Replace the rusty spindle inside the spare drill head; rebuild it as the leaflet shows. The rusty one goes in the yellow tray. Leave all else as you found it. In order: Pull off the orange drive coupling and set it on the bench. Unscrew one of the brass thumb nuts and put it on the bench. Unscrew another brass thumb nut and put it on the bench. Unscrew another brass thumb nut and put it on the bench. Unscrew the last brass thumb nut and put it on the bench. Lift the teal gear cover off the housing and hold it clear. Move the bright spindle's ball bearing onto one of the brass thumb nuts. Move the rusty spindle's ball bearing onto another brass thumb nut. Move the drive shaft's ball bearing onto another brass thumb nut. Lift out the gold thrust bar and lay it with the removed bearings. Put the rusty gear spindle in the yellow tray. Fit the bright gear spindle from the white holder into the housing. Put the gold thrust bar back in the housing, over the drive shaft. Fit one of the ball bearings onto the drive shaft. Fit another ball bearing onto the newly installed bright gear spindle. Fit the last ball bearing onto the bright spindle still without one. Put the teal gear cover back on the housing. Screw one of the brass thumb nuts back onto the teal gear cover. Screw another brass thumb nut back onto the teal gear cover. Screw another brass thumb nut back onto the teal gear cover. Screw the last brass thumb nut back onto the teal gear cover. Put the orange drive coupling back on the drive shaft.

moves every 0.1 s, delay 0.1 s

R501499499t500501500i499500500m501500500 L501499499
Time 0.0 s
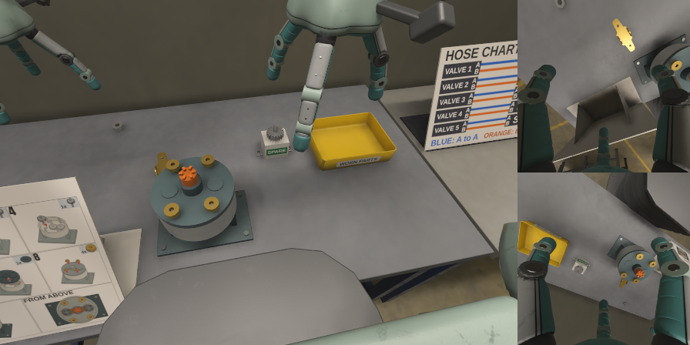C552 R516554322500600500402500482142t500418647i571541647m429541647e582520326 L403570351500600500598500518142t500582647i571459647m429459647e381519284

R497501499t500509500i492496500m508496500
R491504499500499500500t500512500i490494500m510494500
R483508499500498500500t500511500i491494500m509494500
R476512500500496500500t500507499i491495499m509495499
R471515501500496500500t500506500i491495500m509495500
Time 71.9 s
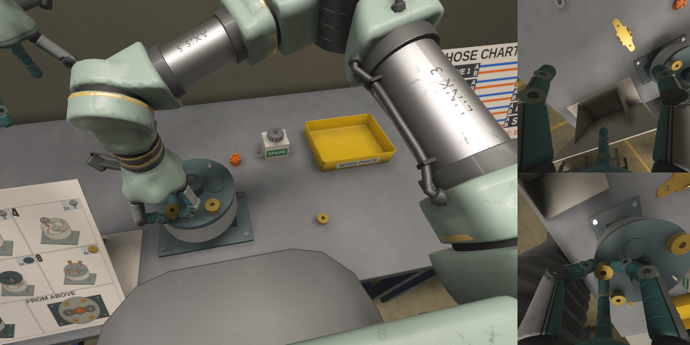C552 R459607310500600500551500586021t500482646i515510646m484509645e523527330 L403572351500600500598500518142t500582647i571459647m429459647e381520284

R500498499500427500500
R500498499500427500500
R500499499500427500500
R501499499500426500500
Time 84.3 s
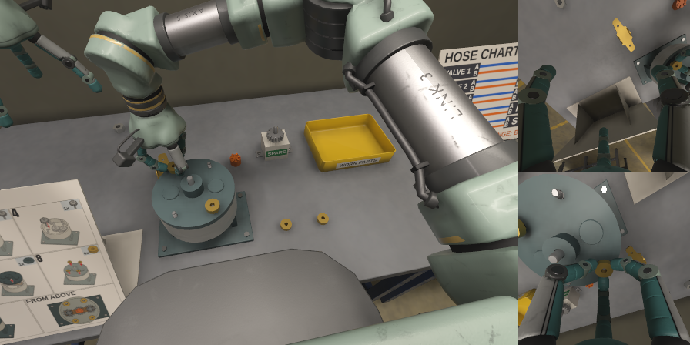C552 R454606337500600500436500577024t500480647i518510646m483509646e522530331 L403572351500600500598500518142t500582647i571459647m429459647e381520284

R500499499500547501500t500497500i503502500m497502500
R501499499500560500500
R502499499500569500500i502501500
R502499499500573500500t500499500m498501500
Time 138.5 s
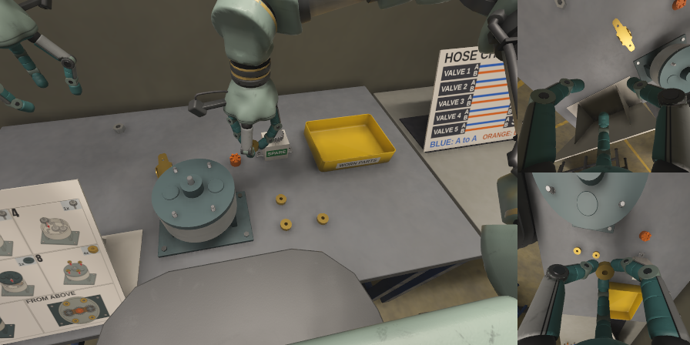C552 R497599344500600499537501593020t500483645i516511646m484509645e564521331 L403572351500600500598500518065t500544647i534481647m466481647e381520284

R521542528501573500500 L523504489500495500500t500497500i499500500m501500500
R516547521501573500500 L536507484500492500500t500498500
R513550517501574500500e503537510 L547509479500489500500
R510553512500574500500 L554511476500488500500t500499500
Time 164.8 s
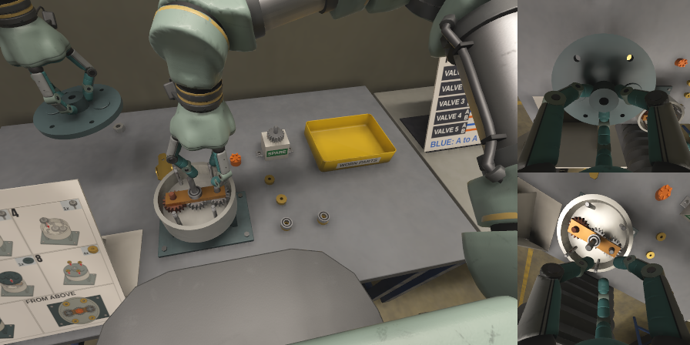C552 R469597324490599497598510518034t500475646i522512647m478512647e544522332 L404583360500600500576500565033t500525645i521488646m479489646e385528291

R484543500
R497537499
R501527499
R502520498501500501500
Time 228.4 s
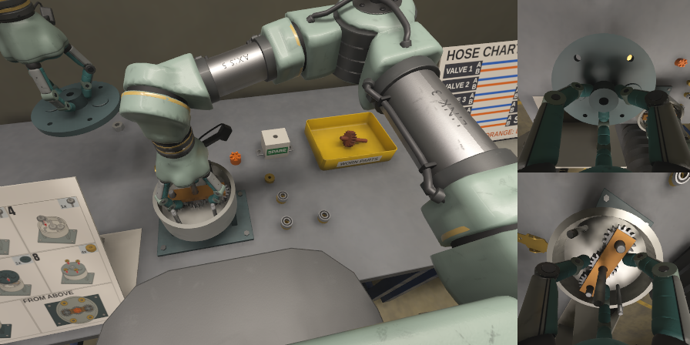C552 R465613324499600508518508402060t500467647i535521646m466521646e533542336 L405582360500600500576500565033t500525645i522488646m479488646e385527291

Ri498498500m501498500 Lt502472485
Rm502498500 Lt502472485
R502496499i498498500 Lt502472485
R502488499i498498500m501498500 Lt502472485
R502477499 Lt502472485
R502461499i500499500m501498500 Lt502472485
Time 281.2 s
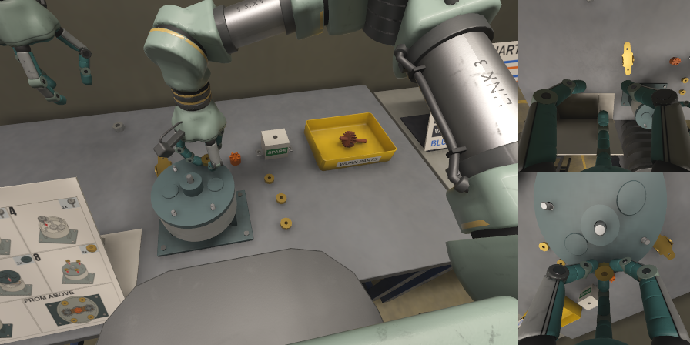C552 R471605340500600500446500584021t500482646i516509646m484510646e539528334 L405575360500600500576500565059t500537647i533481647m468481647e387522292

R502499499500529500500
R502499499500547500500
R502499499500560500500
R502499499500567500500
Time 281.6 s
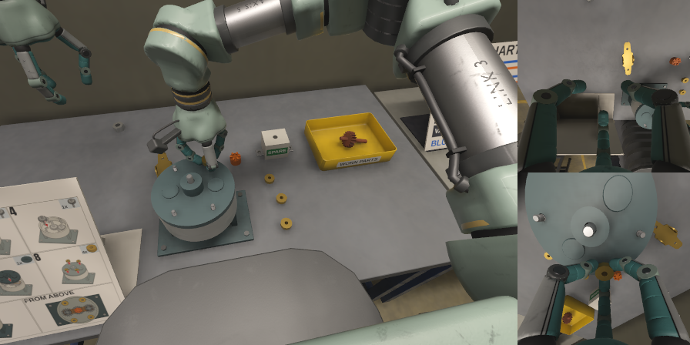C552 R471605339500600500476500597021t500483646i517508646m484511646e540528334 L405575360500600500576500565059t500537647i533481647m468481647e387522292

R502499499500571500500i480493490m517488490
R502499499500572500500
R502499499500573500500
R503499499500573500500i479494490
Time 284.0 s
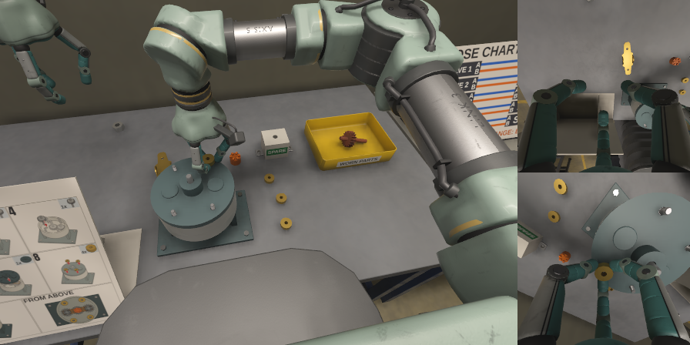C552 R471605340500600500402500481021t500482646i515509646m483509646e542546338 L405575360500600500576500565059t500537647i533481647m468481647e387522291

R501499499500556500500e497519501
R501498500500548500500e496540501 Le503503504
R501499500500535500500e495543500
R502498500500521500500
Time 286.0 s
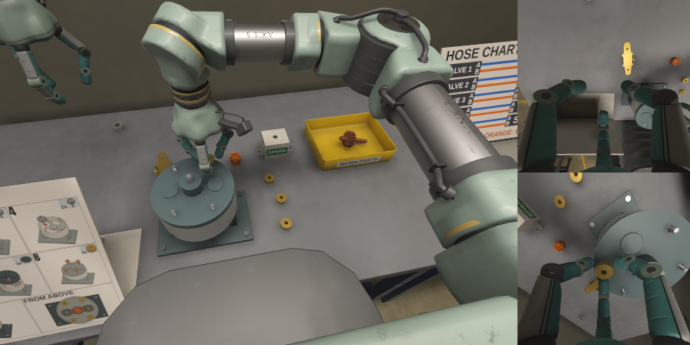C552 R471605340500600500434500425033t500475646i521512646m479512646e542548338 L405575360500600500576500565059t500537647i533481647m468481647e387522291

R501499499500429500500
R501499499500429500500e499491499
R501499499500428500500
R501499499500428500500
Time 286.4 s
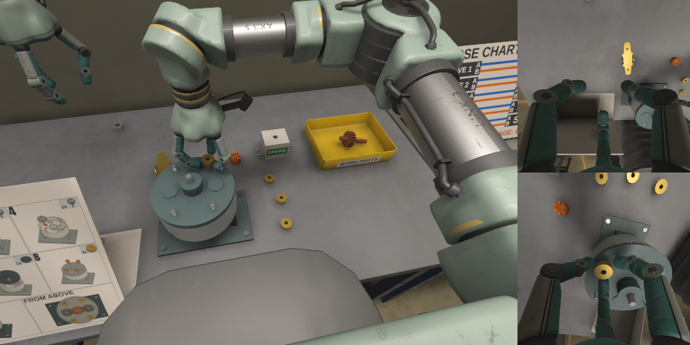C552 R471605340500600500507500400034t500475646i522513647m479512646e542544338 L405575360500600500576500565059t500537647i533481647m468481647e387522292

R501499499500428500500
R501498499500429500500
R501498499500429500500
R501499499500429500500m499501501
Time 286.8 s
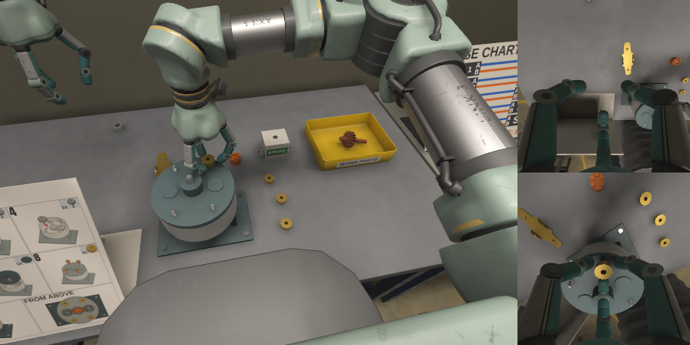C552 R471605340500600500576500435034t500475646i522513647m479512646e541539337 L405575360500600500576500565059t500537647i533481647m468481647e387523292

R501499499500429500500
R501499499500429500500
R501498499500429500500
R501499499500428500500
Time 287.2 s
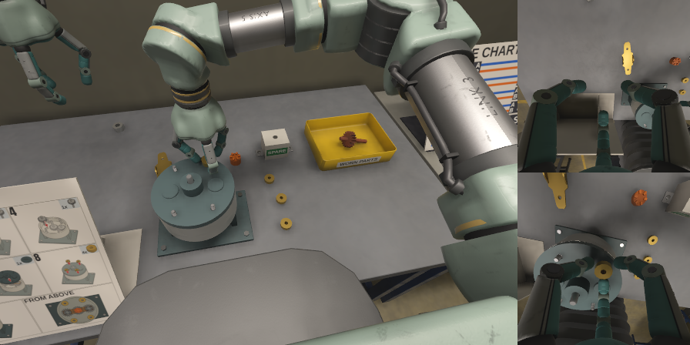C552 R471605340500600500600500508034t500475646i522513647m478513647e541535336 L405575360500600500576500565059t500537647i533481647m468481647e387523292

R501498499500428500500
R501499499500428500500
R501498499500429500500
R502499499500429500500
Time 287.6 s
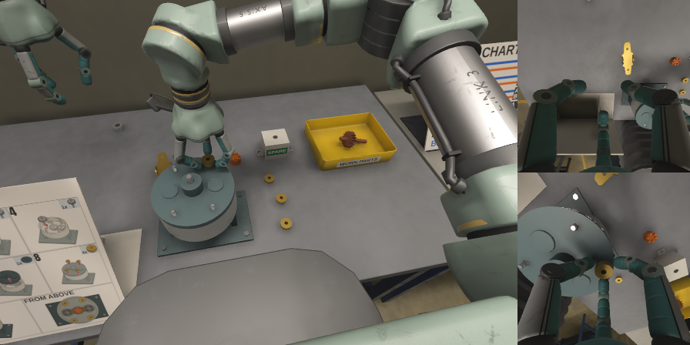C552 R471605340500600500564500576034t500475646i522513647m478513647e540532335 L405575360500600500576500565059t500537647i533481647m468481647e387523292

R501498499500429500500
R502499499499432500500
R501499500500450500500
hold
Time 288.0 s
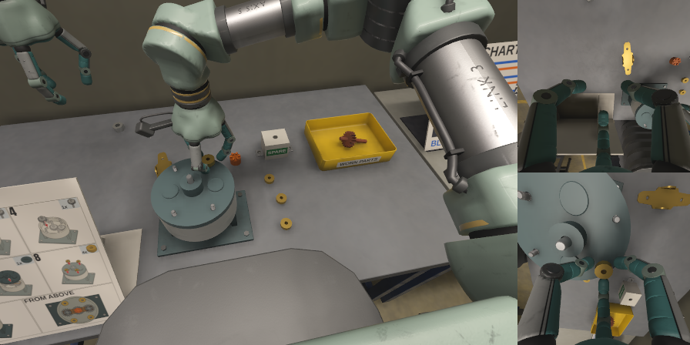C552 R471605340500600500497500600034t500475646i522513647m478513647e540530335 L405575360500600500576500565059t500537647i533481647m468481647e387523292

R501499499500489500500
hold
hold
hold
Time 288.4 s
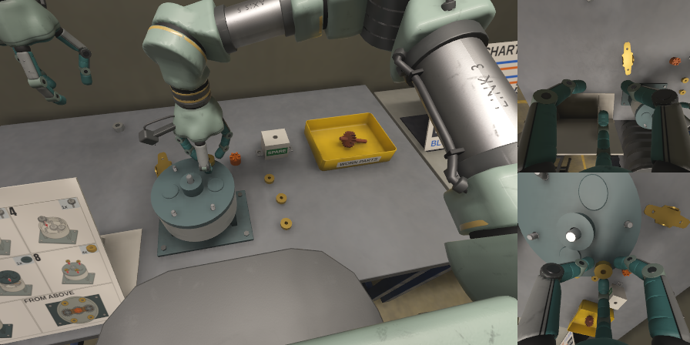C552 R471605340500600500487500599034t500475646i522513647m478513647e540530335 L405575360500600500576500565059t500537647i533481647m468481647e387523292

R501498499500501500500t500504500i496497500m505497500
R501498499500503500500
R501498499500508500500t500504500i496498500m505497499
R502499499500514500500i498499500m502499499
R502499499500527500500t500505498i493496497m508496497e501507502
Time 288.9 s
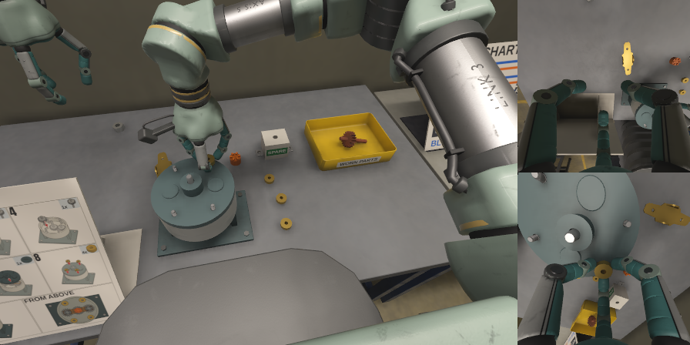C552 R471605340500600500494500600025t500479647i518510647m482510647e540530335 L405575360500600500576500565059t500537647i533481647m468481647e387523292

R502499499500540500500t500512494i484491491m516490491
R501499499500555500500t500518490i476487485m523486485
R501498499501565500500t500517491m521486486
R501498499501571500500
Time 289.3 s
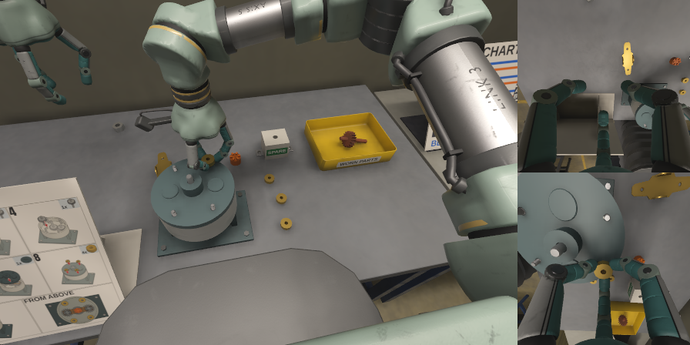C552 R471605340501600499545500590021t500481645i516509645m486510645e540532335 L405575360500600500576500565059t500537647i533481647m468481647e387522291

R501498499501574500500i478489487m520485487
R501498499500575501500
R501498499500576501500e502515504
R501498499500575500500
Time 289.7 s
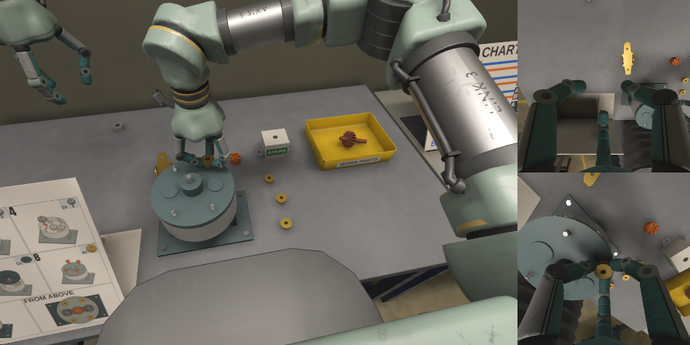C552 R471605340500600500596500529020t500481645i516509645m485510646e541534336 L405575360500600500576500565059t500537647i533481647m468481647e387522291

R501498499500575500500
R501498499501575500500
R501498499501576500500
R501498499501576500500
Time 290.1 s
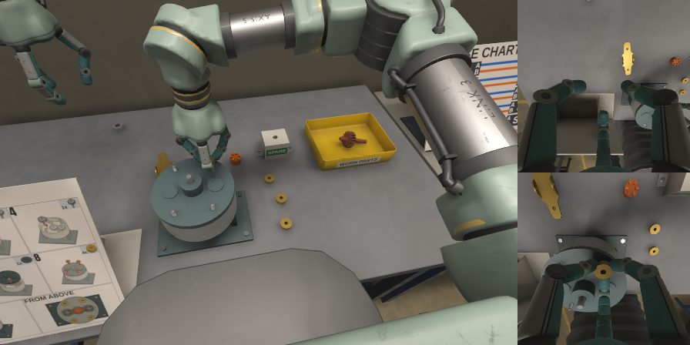C552 R471605340500600500586500449021t500481645i516509645m485510646e541539337 L405575360500600500576500565059t500537647i533481647m468481647e387523292

R501498500500576500500
R501498500500575500500i479488487m520484486
R501498500500575500500
R501498500500575500500
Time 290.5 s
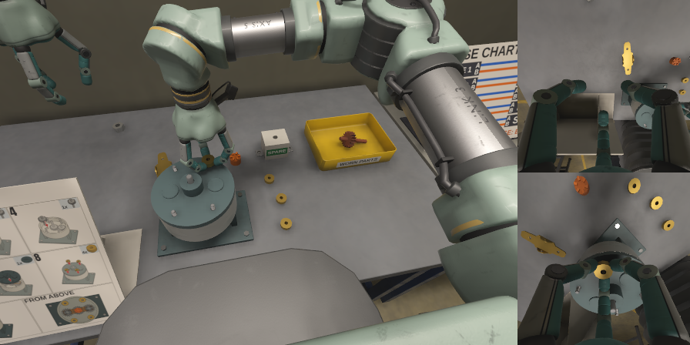C552 R471605340500600500520500402021t500481645i516509645m485510646e541542338 L405575360500600500576500565059t500537647i533481647m468481647e387523292

R501497500500576500500
R501497500500576500500e499520502
R501497500501576500500
R501498500501575500500
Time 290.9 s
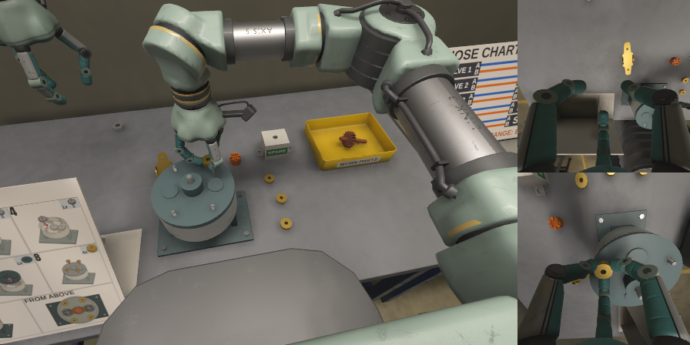C552 R471605340500600500441500420021t500481645i516509646m485510646e542548338 L405575360500600500576500565059t500537647i533481647m468481647e387523292

R502497500501575500500
R502497500500575500500
R502497500500576500500
R502497500500576500500
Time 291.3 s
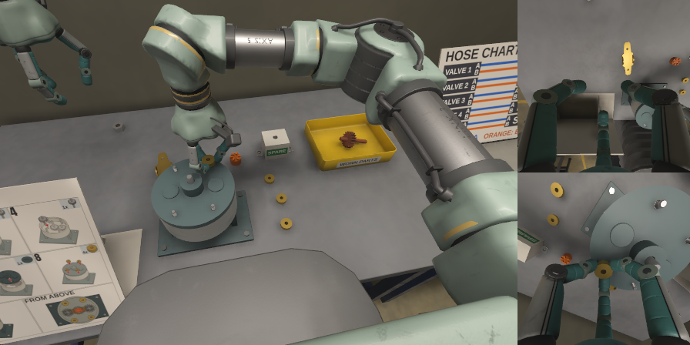C552 R471605340500600500401500489020t500481645i516509646m485510646e541554339 L405575360500600500576500565059t500537647i533481647m468481647e387523292

R502497499500572500500
R502497499500552500500m519483486e496517499
R502497499500530500500
hold
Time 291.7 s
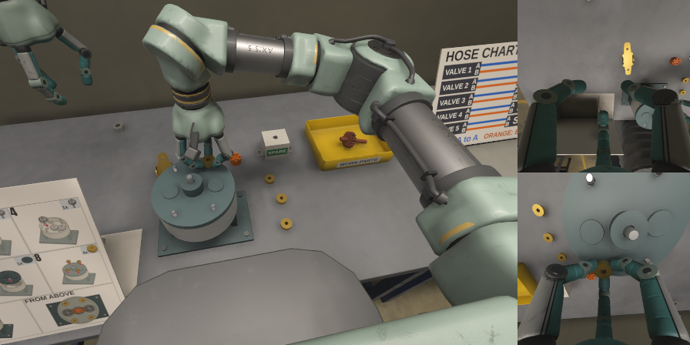C552 R471606340500600500414500551020t500481645i516509646m485509646e540560338 L405576360500600500576500565059t500537647i533481647m468481647e387523291

hold
hold
hold
R502497499500496500500t500509496i489493494m510491494
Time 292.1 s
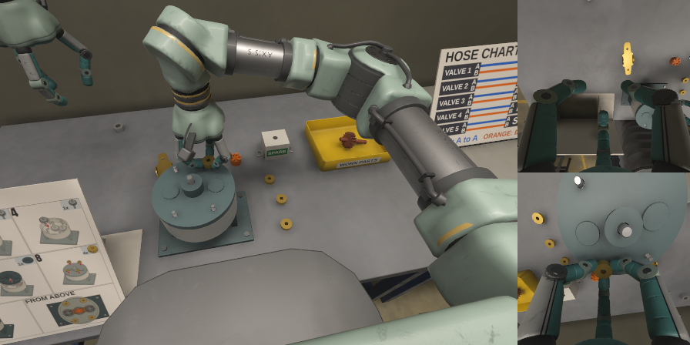C552 R471606340500600500416500554020t500481645i516509646m485509646e540560338 L405576360500600500576500565059t500537647i533481647m468481647e387523291

R502497499500492500500t500501500i499500500m501500500
R502497499500482500500t500499500i501501500m499501500
R502498499500471500500t500498500i502501500m498501500
R501498499500455500500t500497499i502501499m498501499
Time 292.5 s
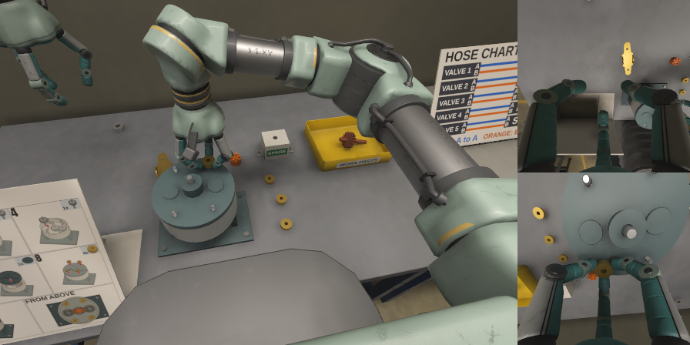C552 R471606340500600500409500541026t500479646i519511646m483511646e540559338 L405576360500600500576500565059t500537647i533481647m468481647e387523292

R501499499500442500500
R501498499500434500500t500499500
R501499499500430500500t500499501i501501501m497501501
R501498499500429500500t500499501i502501501m497501501
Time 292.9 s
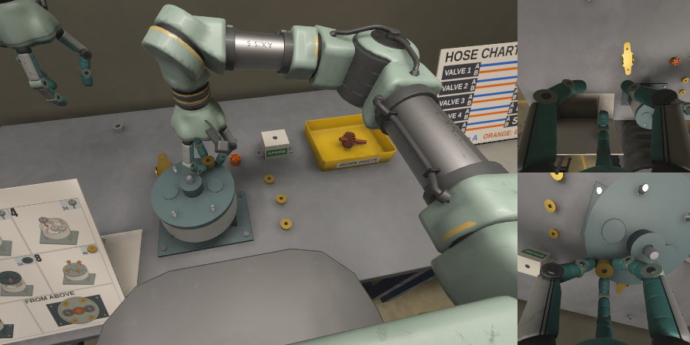C552 R471606340500600500403500475029t500477646i520511646m481511646e541553339 L405576360500600500576500565059t500537647i533481647m468481647e387523292

R501499499500429500500t500499501m497501501
R502498499500429500500t500499500
R502498499500429500500t500499500
R502498499500429500500
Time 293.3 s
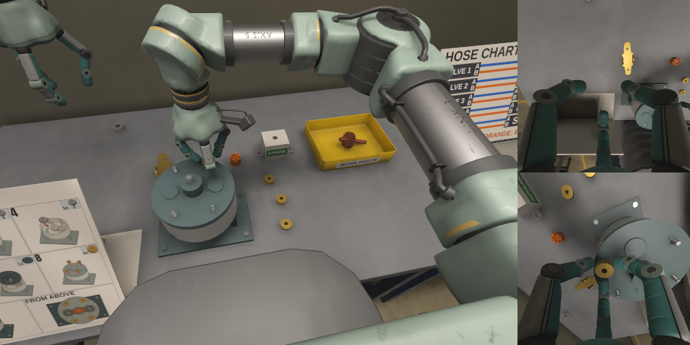C552 R471606340501600500450500414033t500475646i521512646m479512647e541547338 L405576360500600500576500565059t500537647i533481647m468481647e387523292

R501498499500429500500e499488498
R501499499500429500500
R501499499500428500500
R501498499500428500500
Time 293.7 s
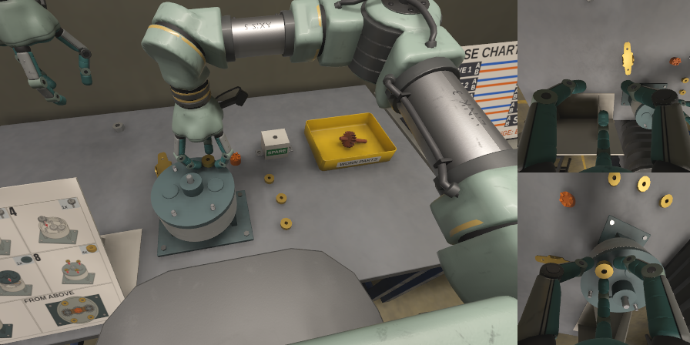C552 R471605340500600500526500403033t500475646i521512646m479512647e541542338 L405575360500600500576500565059t500537647i533481647m468481647e387522292

R501498499500428500500
R501499498499429500500
R501499499500429500500
R501499499500429500500
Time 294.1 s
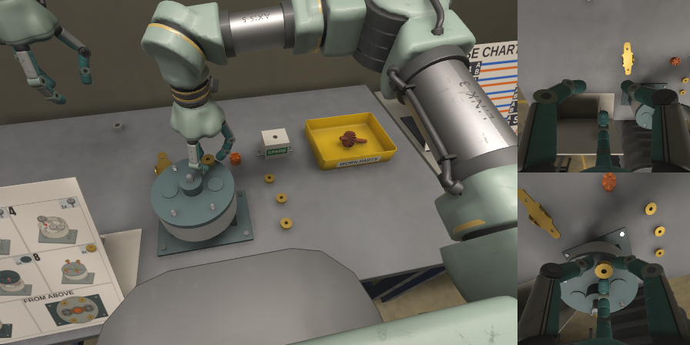C552 R471605340500600500587500450033t500475646i521512646m479512647e541537337 L405575360500600500576500565059t500537647i533481647m468481647e387522292

R501498499500429500500
R502498499500429500500
R502498499500428500500
R502498499500428500500
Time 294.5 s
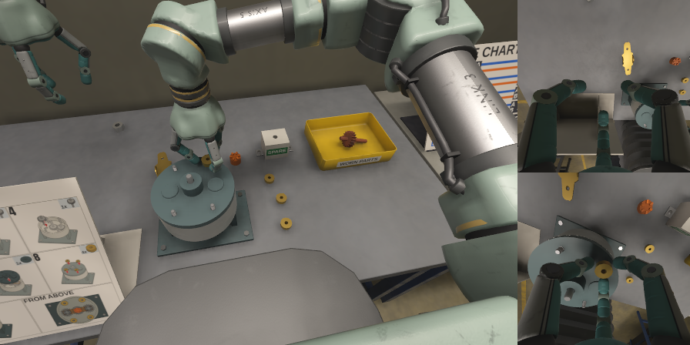C552 R471604340500600500596500526033t500475646i521512646m479512647e541534336 L405575360500600500576500565059t500537647i533481647m468481647e387522292

R501499499500428500500
R501499499500429500500
R501499499500429500500e498497499
R501498499499429500500
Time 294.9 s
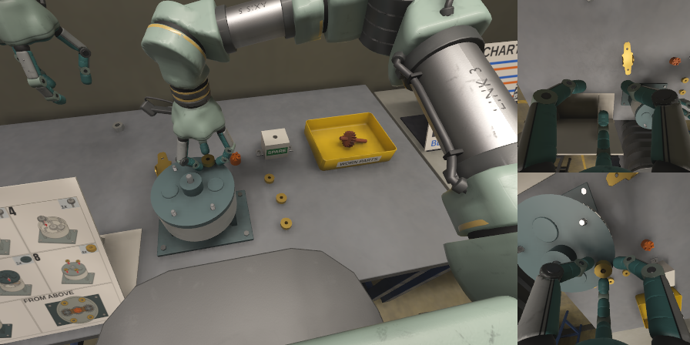C552 R471604340500600500549500587033t500475646i521512646m479512647e540531335 L405575360500600500576500565059t500537647i533481647m468481647e387522292

R502498499499432500500
R502498499500450500500
hold
R501499499
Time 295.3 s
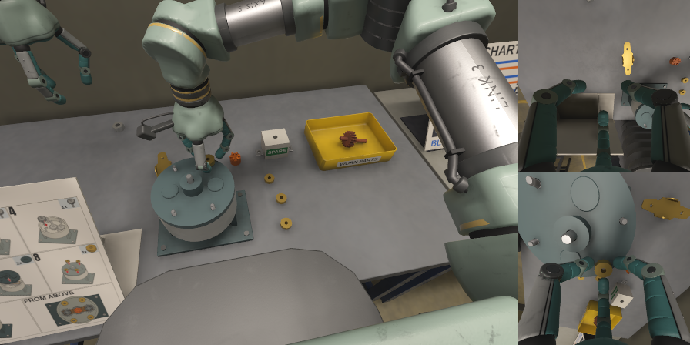C552 R471604340500600500490500600033t500475646i521512646m479512647e540530335 L405575360500600500576500565059t500537647i533481647m468481647e387522292

hold
hold
hold
R501499499500501500500t500504500i496498500m504498500
R501499499500503500500
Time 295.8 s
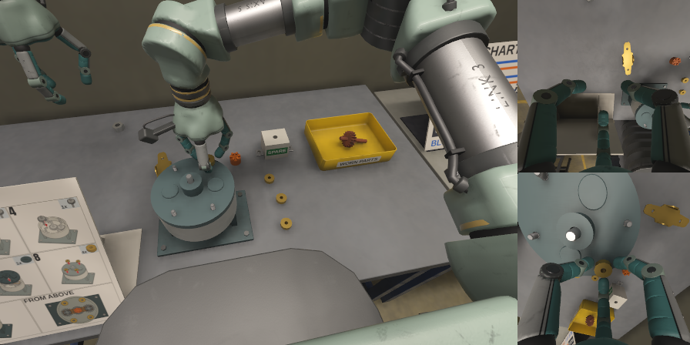C552 R471604340500600500488500599032t500476646i521512647m479512647e540530335 L405575360500600500576500565059t500537647i533481647m468481647e387522292

R501499499500508500500t500504500i496498500m504498500
R501499499500514500500t500504500i496498500m504498500
R501498499500527500500t500503499i495497498m505497498
R501499499500540500500t500509496i488493494m512492494
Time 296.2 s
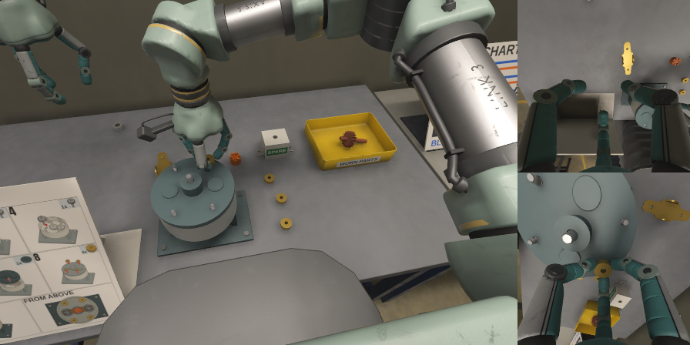C552 R471604340500600500501500600024t500480647i517510647m483511647e540530335 L405575360500600500576500565059t500537647i533481647m468481647e387522292

R501499499500555500500t500513494i484491491m517489490
R501498499500565501500
R501498499500571501500m515490491
R501498499501574500500t500513494i485491491m516489490e502511503
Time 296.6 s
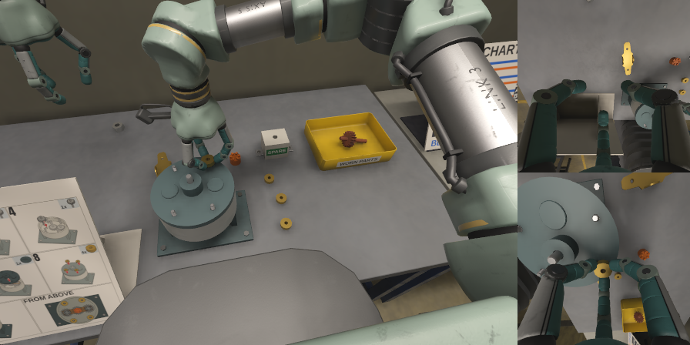C552 R471605340500600500562500579021t500481646i515509646m484510646e540532335 L405575360500600500576500565059t500537647i533481647m468481647e387522291

R501498499500575500500t500515492i483490489m518488488
R501498499500575500500t500516492i481488488m520486487
R501498499500575500500t500517491i480488487m521486486
R500498499501575500500i480487487
